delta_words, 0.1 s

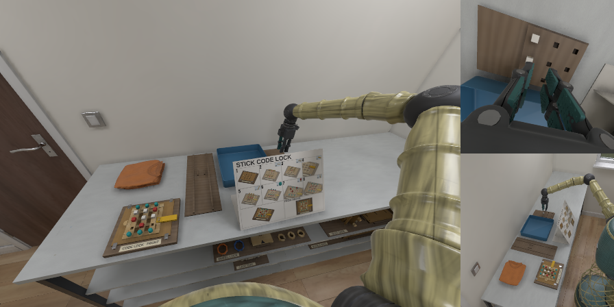R 324 538 780, -1 100 0, 19 0 -98, 23. Base. Camera 1501, 0 60 80, 100 0 0

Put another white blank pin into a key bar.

R right 35 down 13 away 22 tipaway 0
